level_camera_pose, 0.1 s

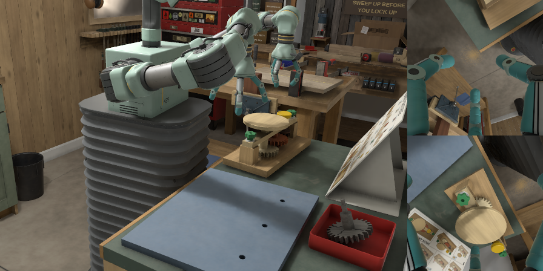R 120 349 1206, 1 100 1, 8 -1 100, 142, tips 0 -96 138, 83 47 138, -83 48 138. L 317 356 1565, 0 100 0, -57 0 -82, 70, tips 0 43 147, 37 -22 146, -37 -22 147. Base. Camera 565, 1 35 94, 100 -4 0
R530587551501600501508499600142t500500500i500500500m500500500 L579589641500600500443500418070t500500500i500500500m500500500 B500500500

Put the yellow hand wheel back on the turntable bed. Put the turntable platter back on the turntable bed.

R523587547501600501508499600142i501500500
